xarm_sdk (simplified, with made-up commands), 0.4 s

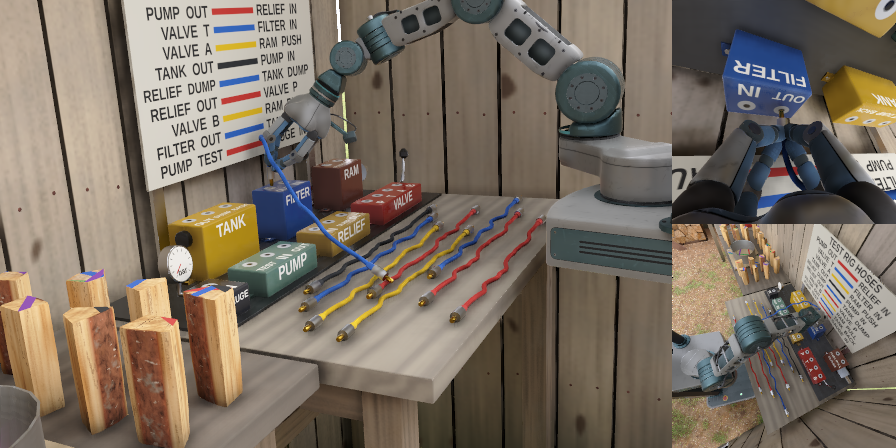R 771 135 167, 51 37 -77, 12 86 50, 4, tips 0 -7 157, 9 0 159, 0 15 155, -17 0 156. Base. Camera -335 1281 445, 62 -74 -26, -78 -63 -7
arm.set_servo_cartesian([771.3, 135.0, 167.4, 147.4, 23.4, 158.0])
arm.set_gripper_position(20)
arm.move_thumb(0.0, -7.3, 156.5)
arm.move_index(9.1, 0.0, 159.1)
arm.move_middle(0.0, 15.4, 155.3)
arm.move_ring(-16.5, 0.0, 155.6)
base.move(0.0, 0.0, 0.0)

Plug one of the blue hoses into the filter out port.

arm.set_servo_cartesian([776.6, 138.9, 158.5, 146.7, 23.3, 157.7])
arm.set_gripper_position(0)
arm.move_thumb(0.0, 13.1, 143.2)
arm.move_index(-26.5, 0.0, 132.3)
arm.move_middle(0.0, -11.4, 138.0)
arm.move_ring(11.3, 0.0, 137.4)
